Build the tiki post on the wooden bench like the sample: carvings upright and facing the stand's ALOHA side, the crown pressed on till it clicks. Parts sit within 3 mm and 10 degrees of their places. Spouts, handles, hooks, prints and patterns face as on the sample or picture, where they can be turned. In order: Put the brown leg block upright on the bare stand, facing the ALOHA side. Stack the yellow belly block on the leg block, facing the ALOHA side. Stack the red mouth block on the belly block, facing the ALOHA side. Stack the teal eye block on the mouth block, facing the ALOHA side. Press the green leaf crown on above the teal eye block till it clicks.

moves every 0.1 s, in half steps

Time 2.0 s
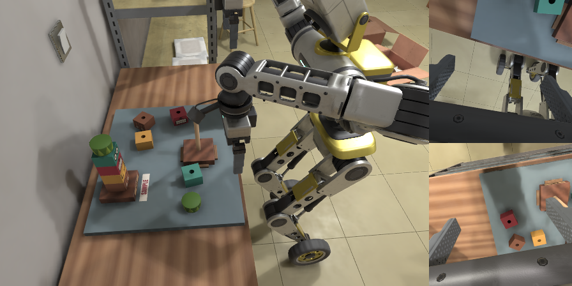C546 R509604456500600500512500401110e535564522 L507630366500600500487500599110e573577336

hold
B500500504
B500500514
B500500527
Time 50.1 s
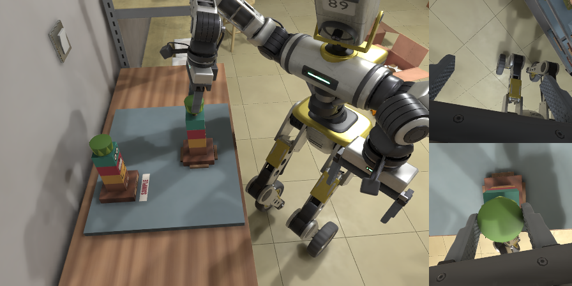C546 R482629409480598496480500598052e491576484 L568630332500600500434500575110e640577344

hold
hold
R500504500
R500510500
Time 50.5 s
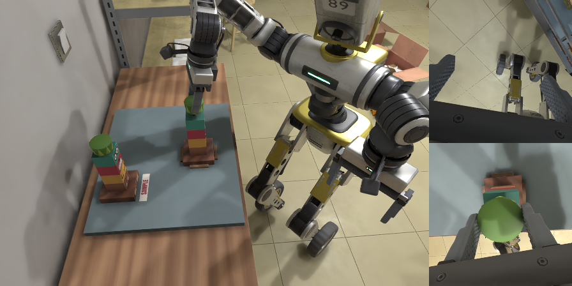C546 R482629409480598496480500598052e491576484 L568630332500600500434500575110e640577344

R500514500
R500514500
R502514501
R502514501
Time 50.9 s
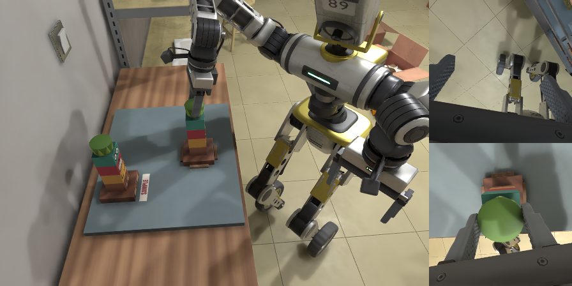C546 R482633409480598496480500598052e490577484 L568630331500600500434500575110e640577344

R500516500e502498501
R500520500
R500526500
R500534500
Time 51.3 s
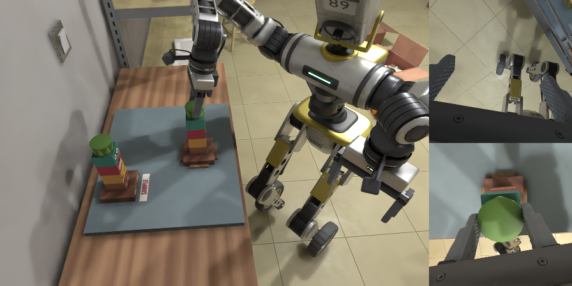C546 R482634409478598495481501598052e490576484 L569630332500600500434500575110e640577344

R500540500
R500544500
R500546500502500496500
hold
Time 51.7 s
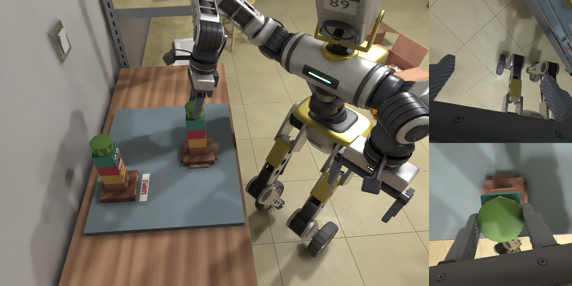C546 R482634409477597495481501598052e490576484 L569630332499600500434500575110e639577344

hold
R500534500
R500522500
R500512500
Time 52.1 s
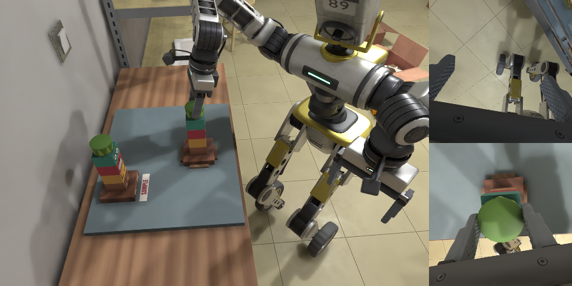C546 R482634409478597495481500598052e490576484 L569631332500600500434500575110e640577344

R502502501
R500498500
R500494500
R502492501
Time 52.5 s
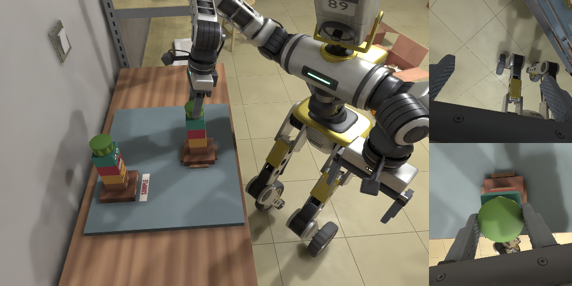C546 R482633409479598496481500598052e490577484 L568630331500600500434500575110e640577344

hold
hold
R501496498
R501498498
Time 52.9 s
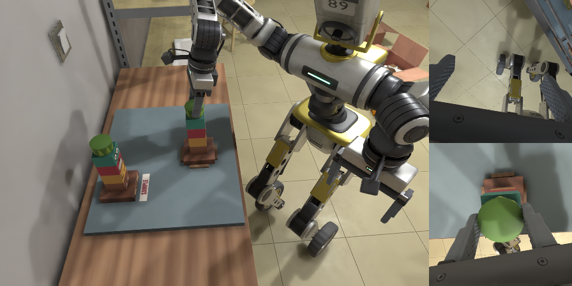C546 R482633409479598496481500598052e490576484 L568630331500600500434500575110e640577344

R500502500
R502504501
R502504501
R500502500500500500526
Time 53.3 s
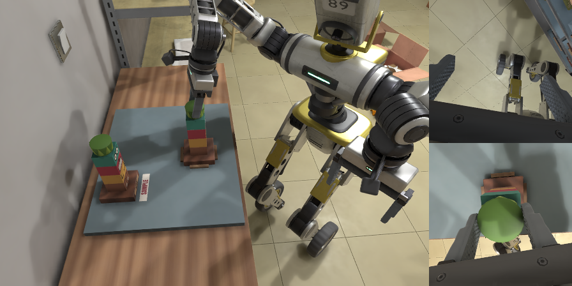C546 R482634409479598496481500598052e490576484 L568630332500600500434500575110e640577344

hold
R500502500
hold
hold
R500502500
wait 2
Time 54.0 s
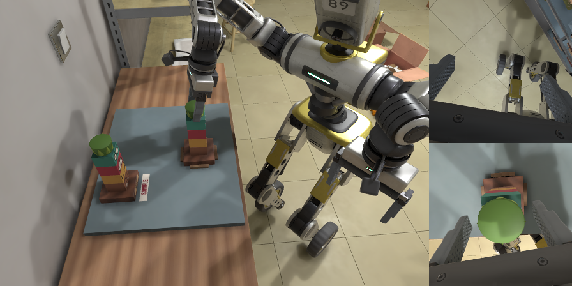C546 R482634409479598496481500598078e490577484 L568630331500600500434500575110e640577344

hold
R500492500500500500506
R502480501500500500513
R507462499499500502500
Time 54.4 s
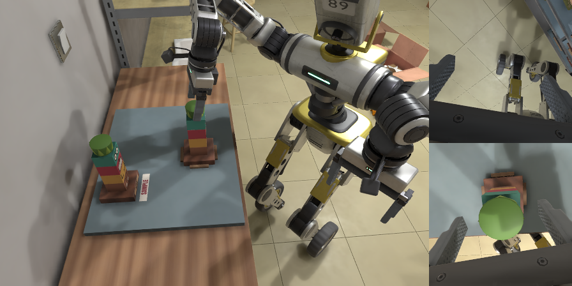C546 R482631409479598496481500598091e490576484 L568630331500600500434500575110e640577344

R513450500499500506506
R531446500498500513500
R548452502497500519506
R565462504495500522500e546456503
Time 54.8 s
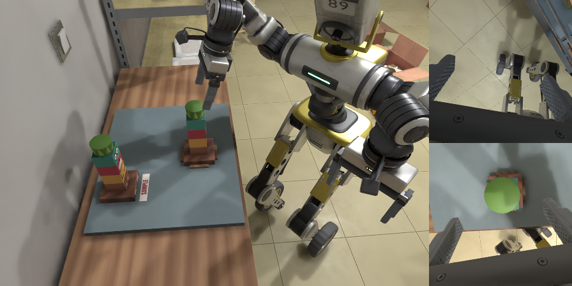C546 R488621409471596494481500598103e495571484 L568630331500600500434500575110e640577344

R572472504495500527507e550456499
R563480503494500524500e535472493
R551486501495500518500e517486489
R533492501498500513500e510492489
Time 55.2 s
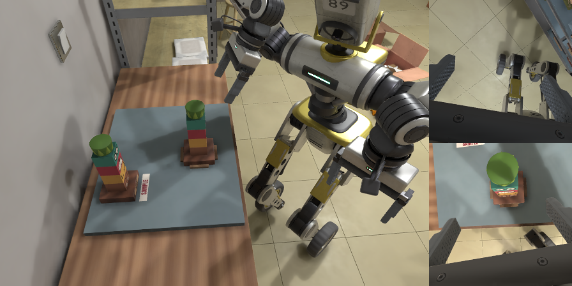C546 R502616410455589491481501598110e503564483 L568630331500600500434500575110e640577344

R520496501499500506500e511492492
R509498500e508496497
R504500502500500500500e503498499
R500500500
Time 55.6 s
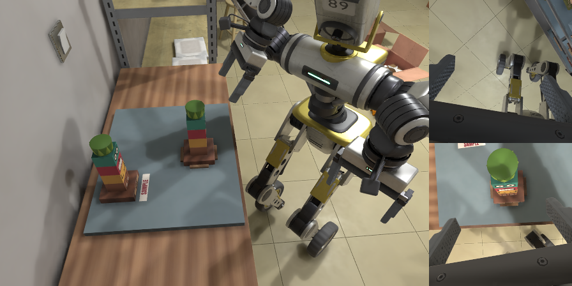C546 R505616410452587490481500598110e505563482 L568630331500600500434500575110e640577344

hold
hold
hold
hold
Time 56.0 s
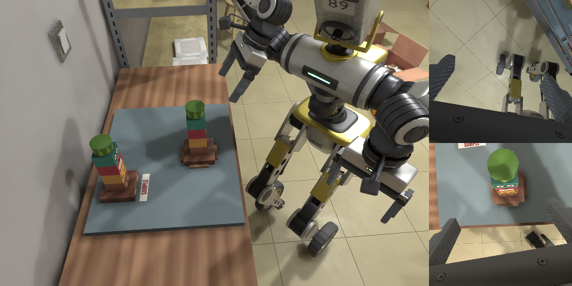C546 R505616410452587490481500598110e505563482 L568630331500600500434500575110e640577344

hold
hold
hold
hold
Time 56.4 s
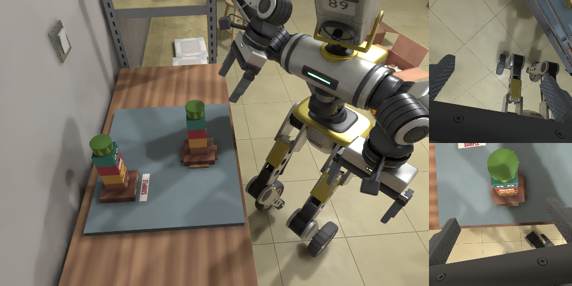C546 R505616410452587490481500598110e505563482 L568630332500600500434500575110e640577344

done
